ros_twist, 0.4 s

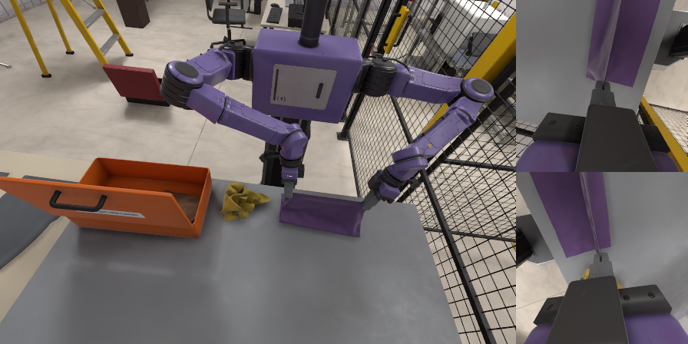R 389 9 972, 29 10 -95, 96 -1 29, 2. L 391 277 971, 18 -22 -96, -98 0 -18, 2. Base. Camera 858 -63 1657, -62 -5 -78, -14 99 4

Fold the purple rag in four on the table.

right_twist: {linear: {x: -0.072, y: 0.000, z: -0.058}, angular: {x: 0.00, y: -0.23, z: 0.00}}
right_gripper: {position: 0.000}
left_twist: {linear: {x: -0.072, y: 0.002, z: -0.059}, angular: {x: -0.01, y: -0.26, z: -0.01}}
left_gripper: {position: 0.000}
cmd_vel: {linear: {x: 0.000, y: 0.000}, angular: {z: 0.000}}
